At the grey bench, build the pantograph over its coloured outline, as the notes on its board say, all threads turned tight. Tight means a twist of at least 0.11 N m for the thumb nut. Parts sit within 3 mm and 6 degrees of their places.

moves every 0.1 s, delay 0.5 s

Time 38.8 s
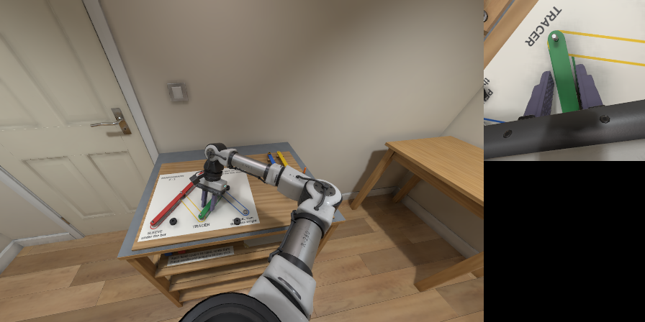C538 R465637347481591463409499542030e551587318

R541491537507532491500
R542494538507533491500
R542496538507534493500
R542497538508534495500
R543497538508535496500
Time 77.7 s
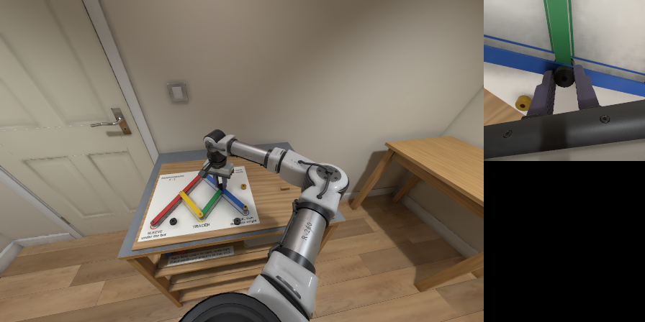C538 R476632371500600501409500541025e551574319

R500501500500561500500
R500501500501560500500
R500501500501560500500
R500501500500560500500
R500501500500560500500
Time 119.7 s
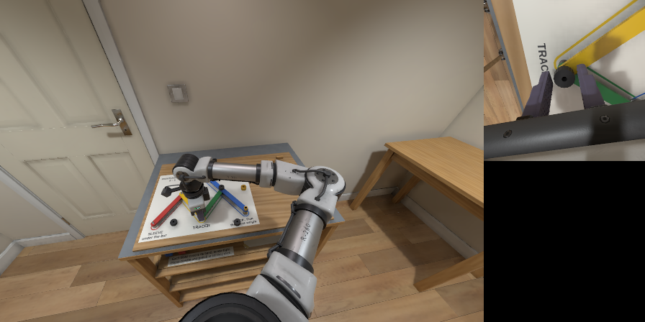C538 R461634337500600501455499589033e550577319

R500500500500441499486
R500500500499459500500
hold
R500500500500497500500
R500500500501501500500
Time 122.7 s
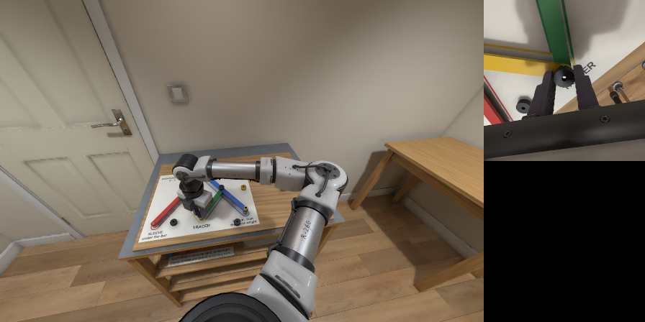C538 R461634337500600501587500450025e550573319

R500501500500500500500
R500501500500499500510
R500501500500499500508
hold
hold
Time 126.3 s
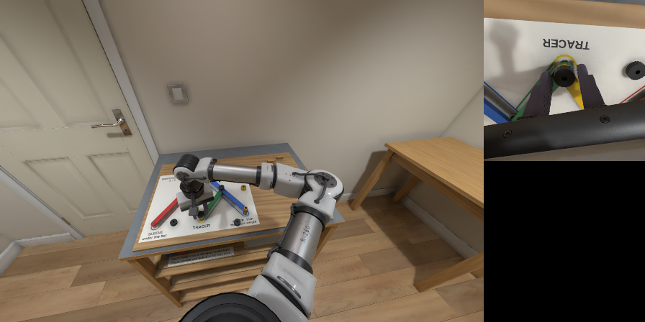C538 R461634338500600501411500455029e550580319

R500501500500554500500
R500501500500557500500
R500501500500558500500e501501500
R500501500500558500500
R500501500500557500500
R500501500501557500500
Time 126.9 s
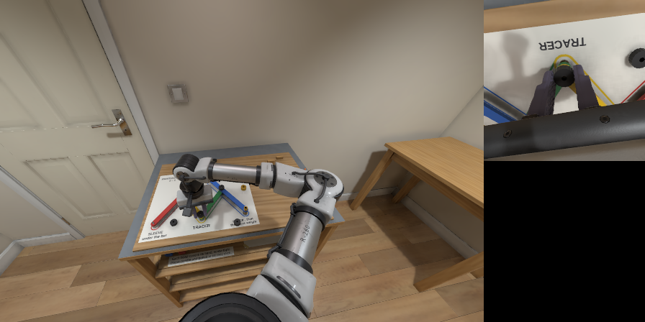C538 R461634338500600501402500481025e550579319

R500501500501558500500
R500501500500558500500
R500501500500557500500
R500501500501557500500
R500501500501558500500e499499500
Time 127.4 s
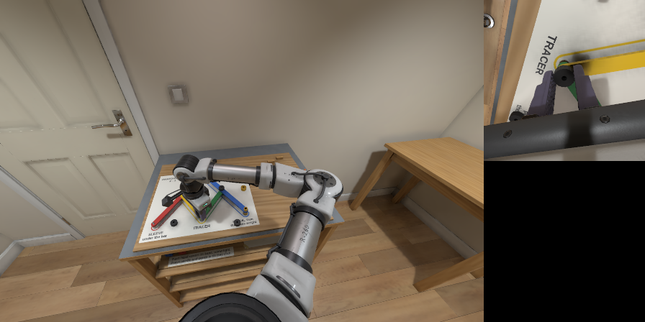C538 R461635338500600501434500575025e550580319

R500501501501558500500
R500501501501558500500
R500501501501557500500
R500501500501557500500
R500501500500558500500
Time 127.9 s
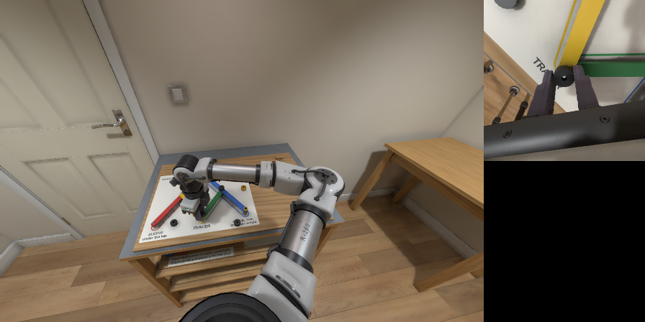C538 R461635337500600501532499595025e550577319

R500501500500558500500e500499500
R500501500500557500500
R501501500500549500500
R501501500500539500500
R501501500500532499500
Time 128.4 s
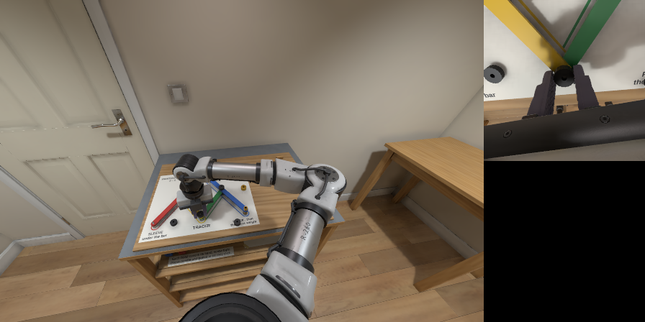C538 R461635337500600501598500519025e550575319

R500501500500530499500
R500501500500529499500
R501501500500529500500
R501501500500520500500
R500501500500509500500
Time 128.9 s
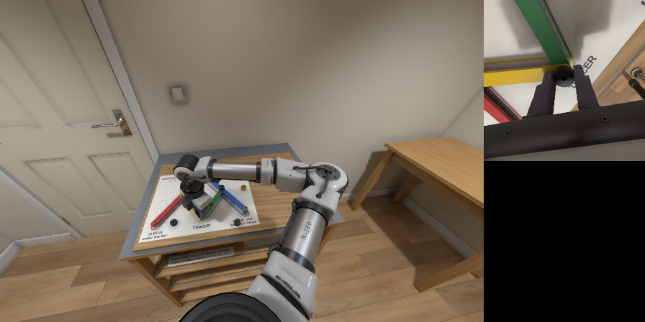C538 R461635337499600501575501434025e550573319

hold
hold
R500501500500500500510
hold
hold
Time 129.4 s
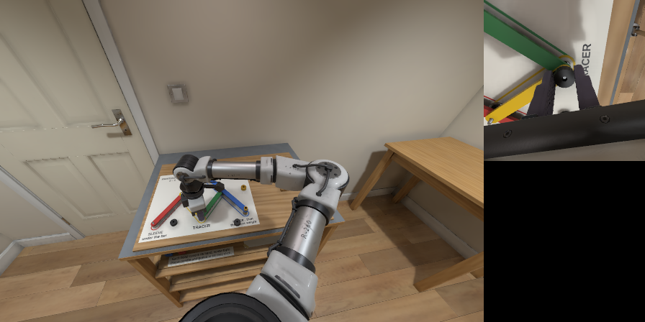C538 R461635338500600501536501407025e550571319

hold
hold
R500500500
hold
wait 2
R500494500
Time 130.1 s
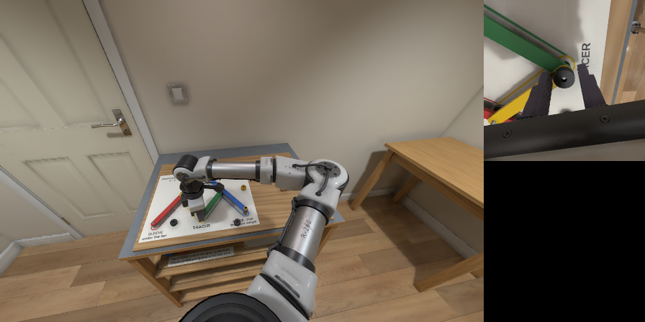C538 R461635338500600501535501406035e550571319

R501487500500498500509
R506483499500487500500
R512483499500474500500e510500492
R518488498499464500500
R521493498499457500500
R521496498500454500500
R521498497500453500500
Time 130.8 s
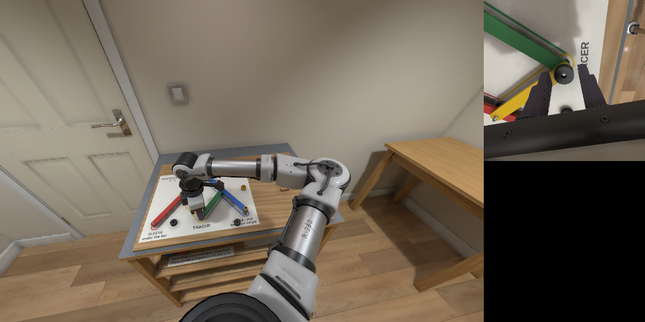C538 R461631337500600501538501407035e550570318

R521499497500454500500
R522499498500454500500e516512485
R522499498500453500500
R521499498500453500500
R521499498500453499500
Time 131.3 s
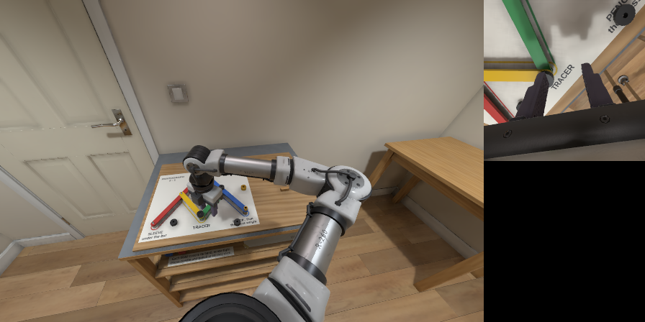C538 R471626336500600501589501455044e558571312

R521498498500453499500
R522499497500454500500e514512482
R521501497500454500500
R519503498500457500500
R517504499500463500500
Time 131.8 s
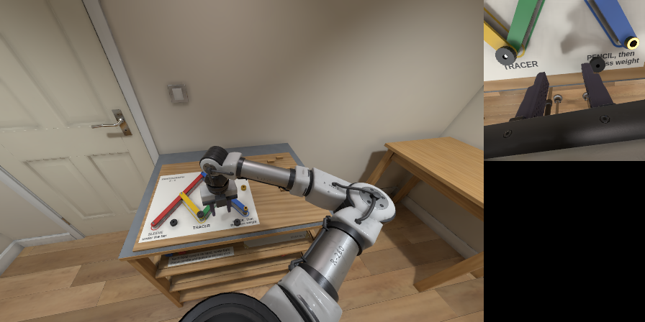C538 R482626335500600501593500537044e567576304

R512507499499474500500
R507508499500484500500
R503505500500492500500
R501502500
hold
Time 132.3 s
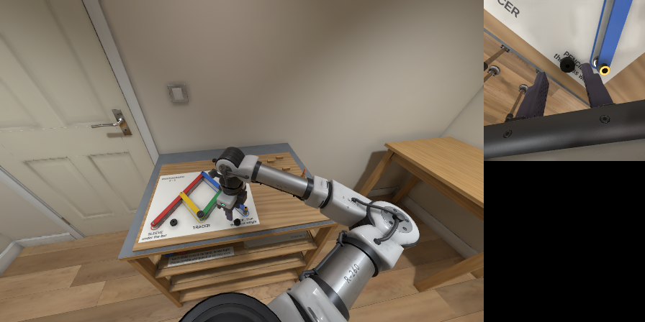C538 R493626334500600501537499593044e574581295

hold
R499503499500501500490
R499508499
R498515499
R498520499e500513500
R499521500e499515500
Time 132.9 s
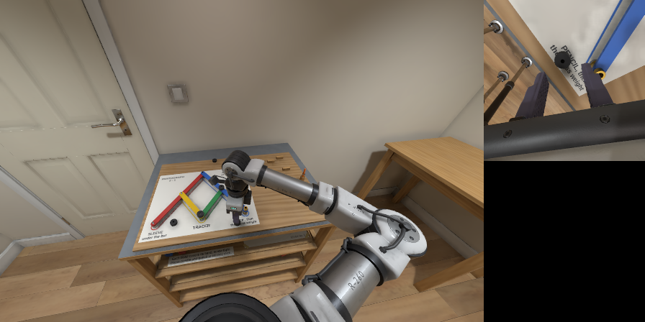C538 R496629334500600501516499599044e576584292

R500518500e501511498
R500513500e500504499
R500510500e499506500
Re501503499
R500501500
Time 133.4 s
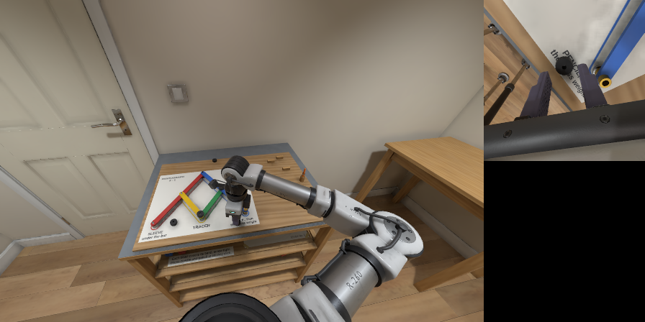C538 R496633334500600501517499598034e576586292

hold
R500500500500500500485
hold
hold
hold
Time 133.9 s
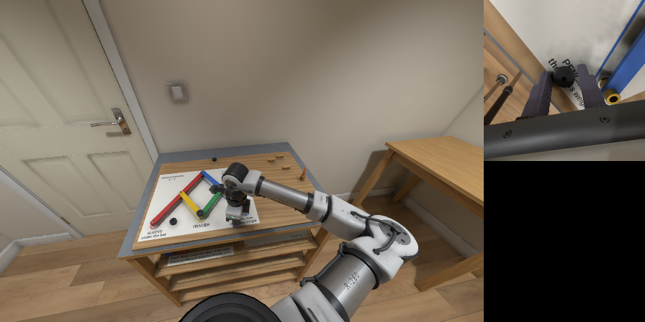C538 R496639334500600501517499598034e576589291

hold
hold
hold
R500500500500500500493
R500500500500500500504
hold
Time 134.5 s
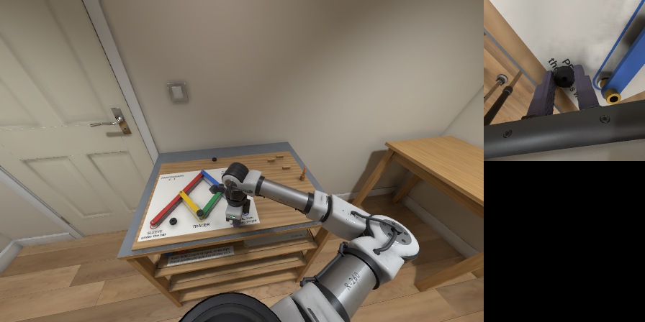C538 R496639334500600501517499598025e576589291

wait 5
R500495500
R498489500500498500500
R491480500500491500500
R481476499500483500500
R468478499500471500500
R458484499500462500500
R454491498500458500500
R453495498500457500500e464501538
R453497498500457500500
R453497498500458500500
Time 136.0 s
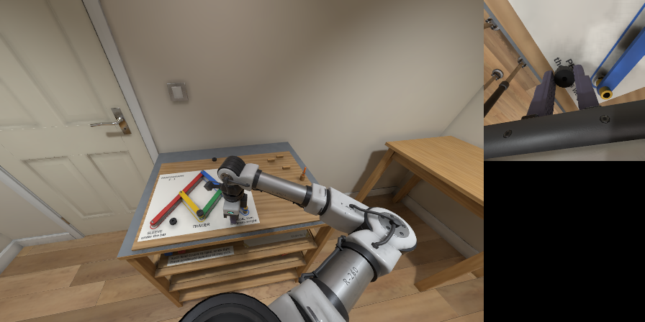C538 R492632334500600501505499600025e574585295

R454497498500458500500
R454497498500457501500
R453497498500457501500
R453497499500457500500
R453498499500457500500
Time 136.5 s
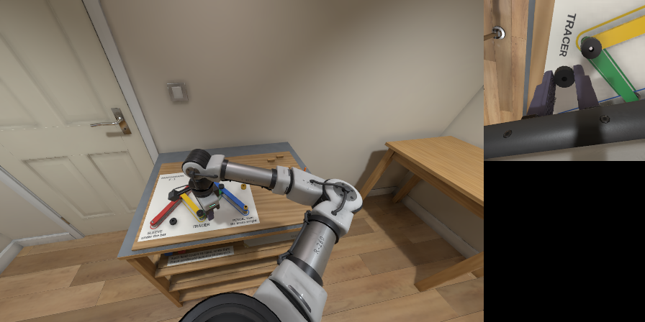C538 R468627332500600501436500576025e556582315

R454499498500458501500
R457501498500460501500
R461503498500463500500
R469508499500471500500e469506507
R478511499500480501500e479510503
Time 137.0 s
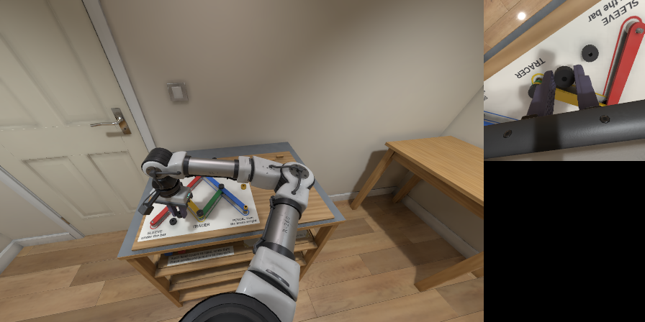C538 R443625331500600500400500509025e533580329

R489512500500490501500
R496509500501496500500
R499505500
R500502500500500500500
hold
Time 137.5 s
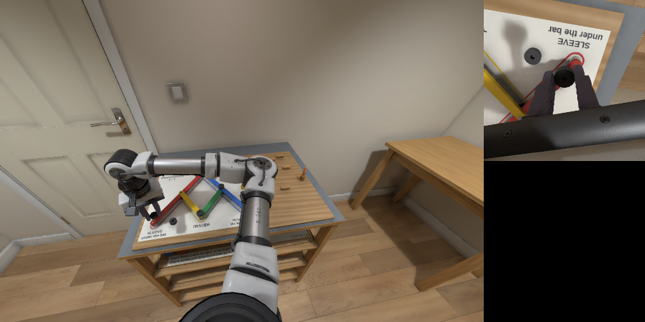C538 R422626330500600500417500444025e511581334

hold
R500501500
R500503499
R500506499
R500507500
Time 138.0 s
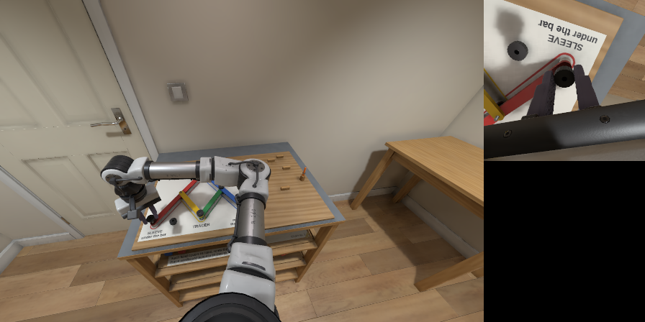C538 R418630330500600501423500436025e509583335

R500506500
R500504500
hold
hold
R500501500500524500500
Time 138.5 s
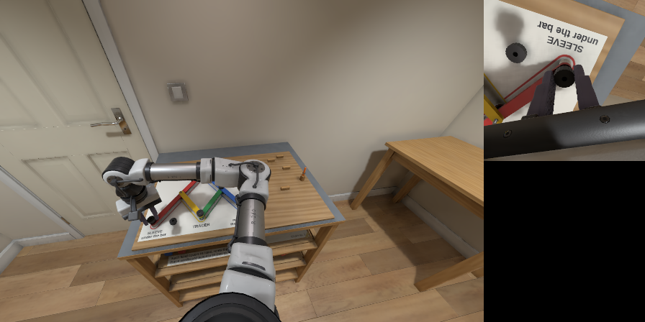C538 R418632329500600500423500436025e509584335

R500501500500549500500
R500501500500560500500
R500501500500560500500e501501500
R500501500500560500500
R501501500500560500500e501504500
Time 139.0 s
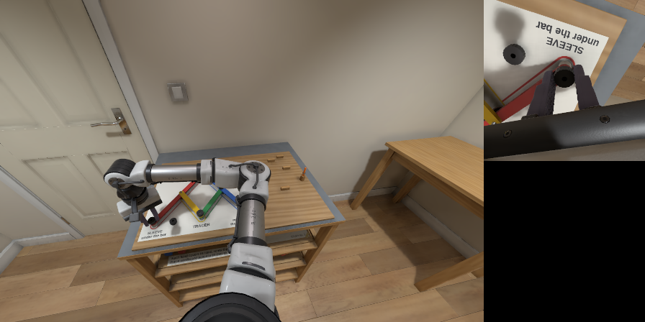C538 R418633329499600500421500438025e509585335

R501501500500560500500
R501501500500560499500
R501501500500560499500
R501501500500560499500e500501500
R501501500500560500500
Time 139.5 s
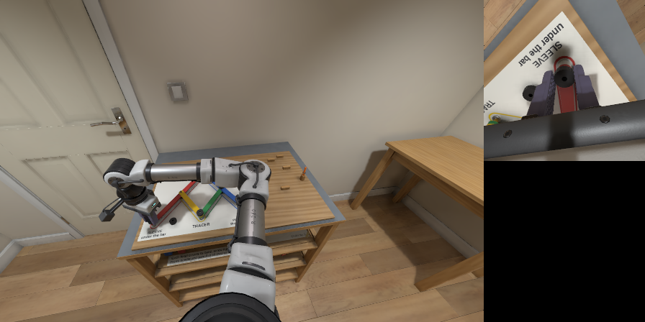C538 R418632329499600500408499540025e509584335

R501501500500560500500
R501501499500560499500e499503500
R501501499500560499500
R501501499500560500500
R501501499499560500500
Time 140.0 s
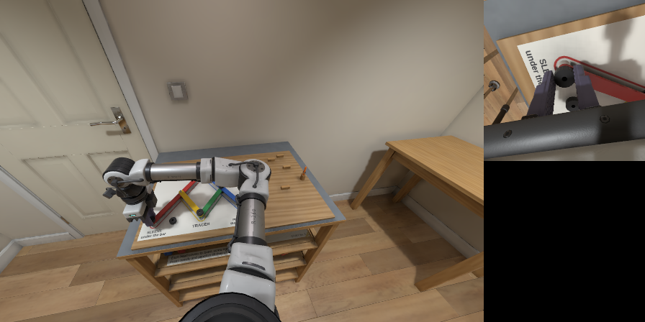C538 R418632330499600500493499600025e509584335

R501501499499560500500
R500501499500560499500e498504500
R500501499500560499500
R500501499500560500500
R500501499500560500500
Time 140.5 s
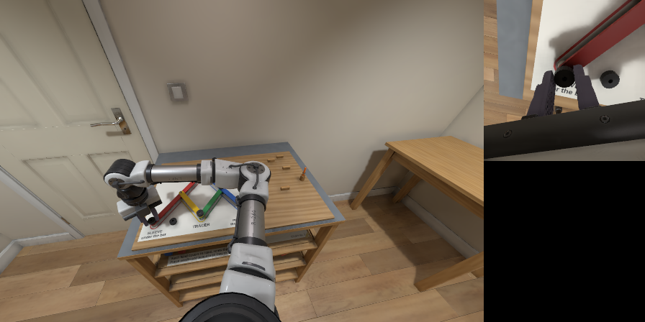C538 R418633330499600501585500552025e509585335

R500501499499556500500
R500501499499535500500
R500501499500513500500
R500501499500502500500
hold
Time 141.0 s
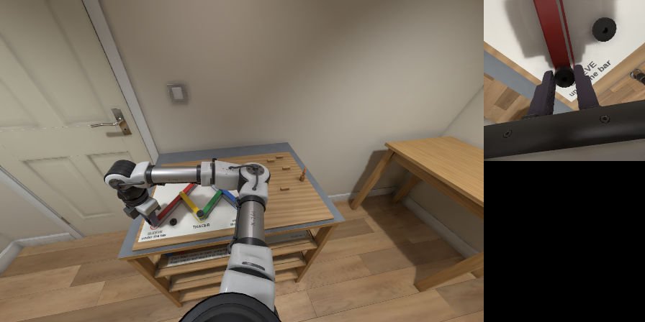C538 R418634330499600501585501448025e509587335

R500501500500500500510
R500501500500500500508
hold
hold
hold
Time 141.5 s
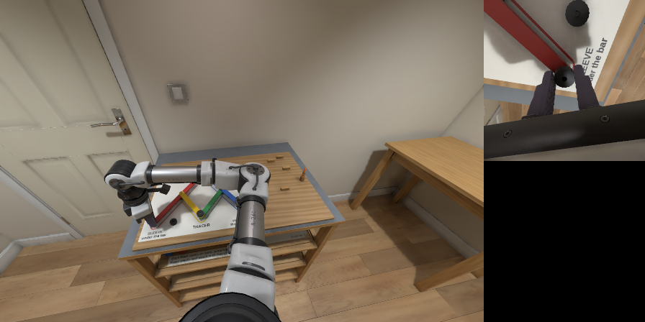C538 R418634330499600501556501417025e509587335

hold
R500500499500495500500
R500499500500475500500
R500499500500453500500e500501500
R500500500500442500500
R500500500500440500500
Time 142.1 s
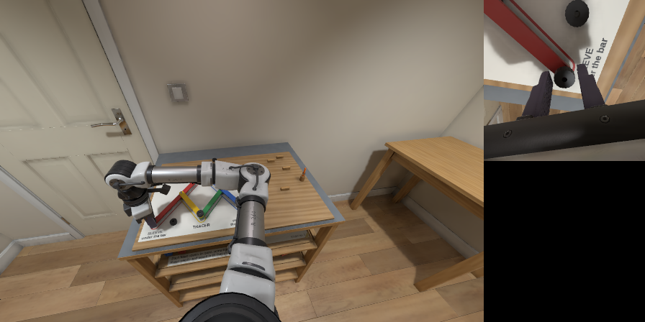C538 R418634330499600501556501417033e509587335

R500499500500440500500
R500500500500440500500e500500500
R500500500500440500500
R499500500500440500500
R500500500500440500500
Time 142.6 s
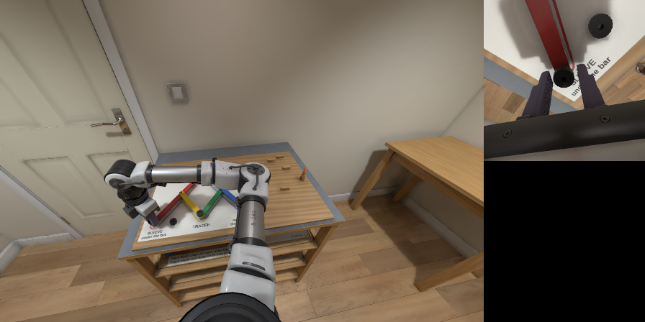C538 R418634330499600501592501460033e509586335

R500500500500440500500e501501500
R500500500500440500500
R500500500500440500500
R500500500500440500500
R500500500499440500500e500501500
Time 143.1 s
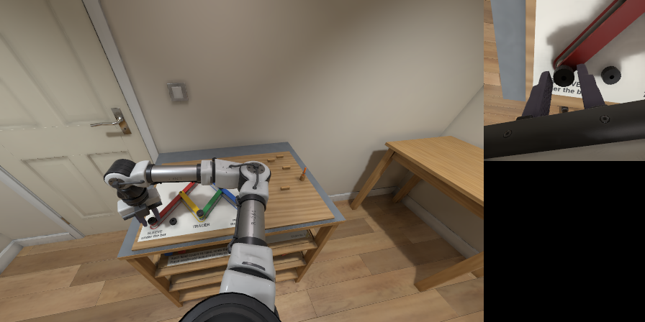C538 R418633329499600501578500563033e509585335

R500500500499440500500
R500500500500439500500
R500500500500439500500
R500500500500440500500e500501500
R500501500500440500500
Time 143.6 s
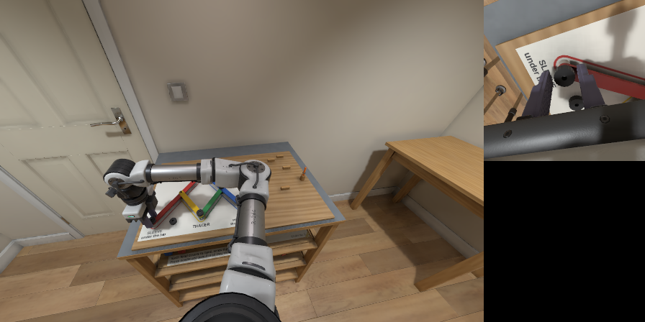C538 R418633330499600501480499598033e509584335

R500501500500440500500
R500500500500440500500
R500500500500444500486e501501500
R500500500500464500500
R500500500500486500500
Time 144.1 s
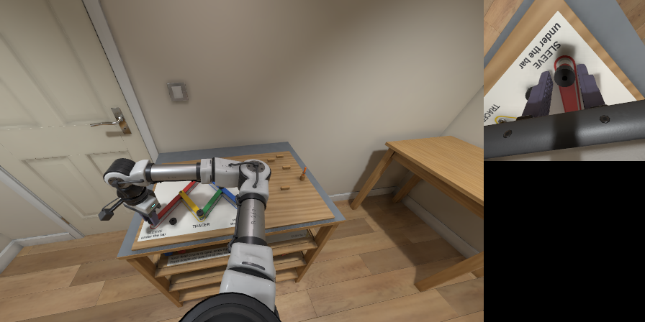C538 R418633330499600500404499527033e509584335

hold
hold
hold
R500500500500504500500
R500500500500525500494
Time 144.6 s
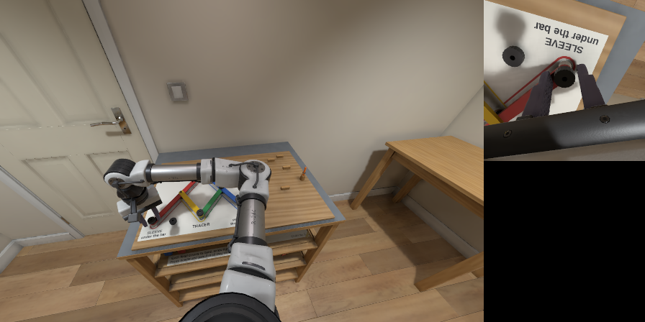C538 R418633329499600501423500436033e509584335

R500500500500547500500
R500500500500558500500e501502500
R500501500500560500500
R500501500500560500500
R500501500500560500500e500501500
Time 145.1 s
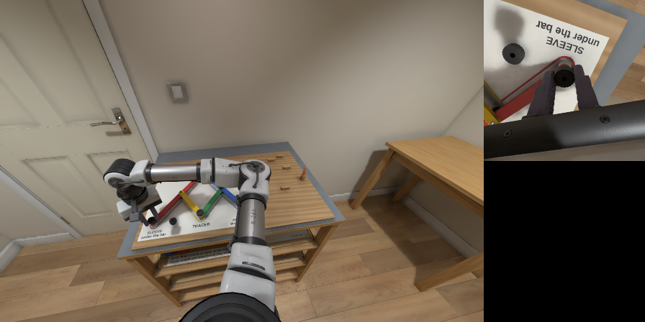C538 R418633329499600501423500436025e509584335

R500501500500560500500
R501501500500560500500e500503499
R501501500500560500500
R501501500500560500500
R500501500500560500500
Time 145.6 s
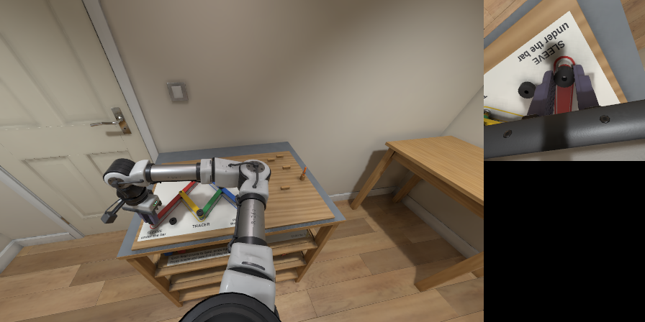C538 R418633330499600501404499528025e509584335

R500501500500561500500
R501501500500561500500
R501501500500560500500e500505500
R501501500500560500500
R500501500500560500500
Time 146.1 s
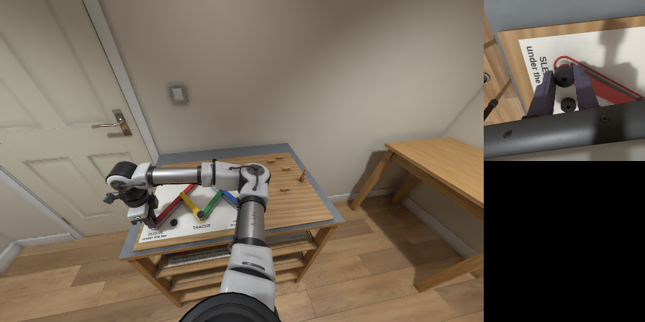C538 R418635330499600501481499598025e509587335

R500501500500560500500
R500501500500560500500
R500501500500560500500
R500501500500560500500e500503500
R500501500500560500500
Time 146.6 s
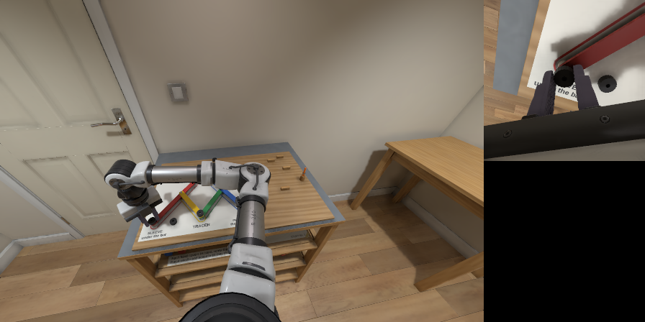C538 R418633330499600501579500562025e509586335

R500501500500557500500
R500501500500536500500
R500501500500514500500
hold
hold
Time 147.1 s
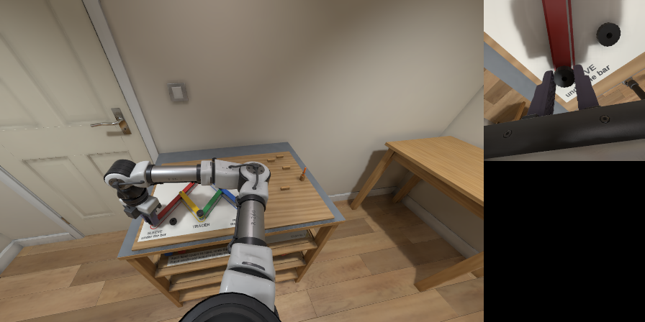C538 R418633330499600501591501458025e509586335

R500501500500499500510
R500501500500499500508
hold
hold
hold
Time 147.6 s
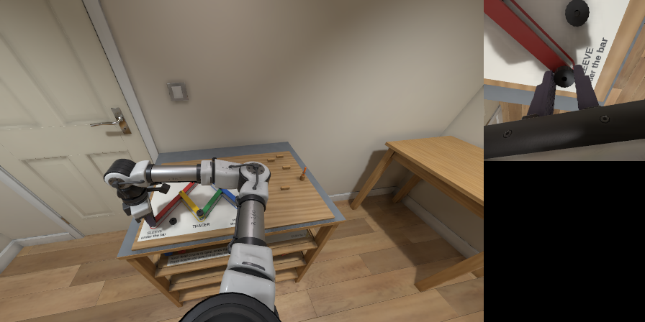C538 R418633330499600501556501417025e509586335

hold
R500499500500496500500
R500499500500476500500e500501500
R500499500500454500500
R500500500500442500500
R500500500500440500500
R500500500500440500500e501500500
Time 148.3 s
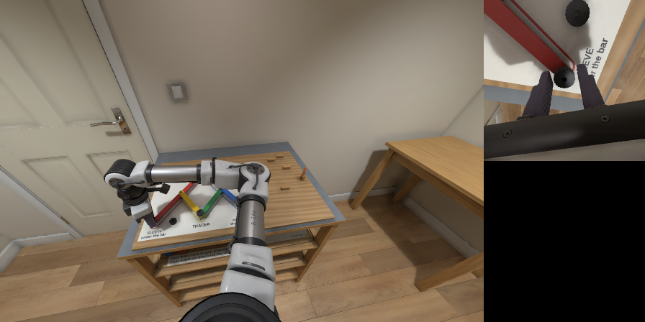C538 R418633330499600501556501417033e509586335

R500500500500440500500
R500500500500439500500
R500500500500439500500e501500500
R500500500500440500500
R500500500500440500500
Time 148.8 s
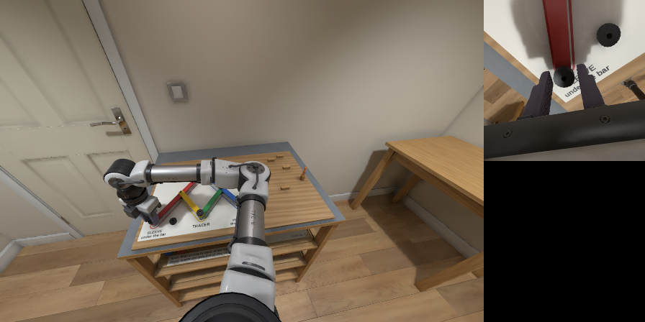C538 R418633330500600501598501480033e509585335

R500500500500440500500
R500500500499440500500e501501500
R500500500499440500500
R500500500500440500500
R500500500500440500500
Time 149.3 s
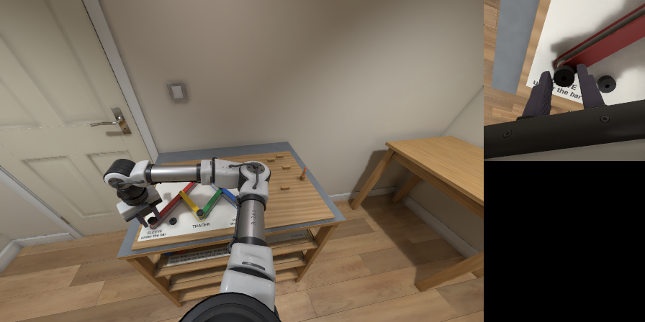C538 R418633330500600501562500578033e509585335

R500500500500440500500e501501500
R500500500500440500500
R500500500500440500500
R500500500500440500500
R500500500499440500500e501501500
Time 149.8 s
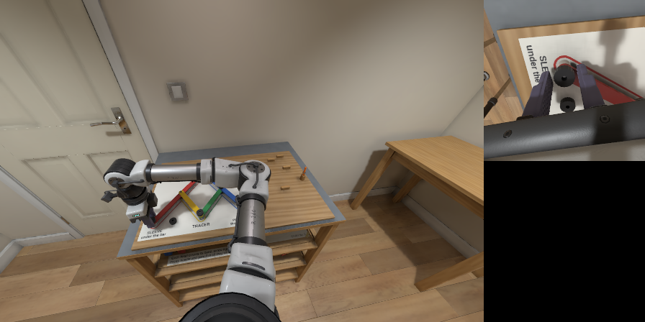C538 R418633330499600501459499591033e509584335

R500500500499439500500
R500500500500443500486
R500500500500464500500
hold
R500500500500498500500
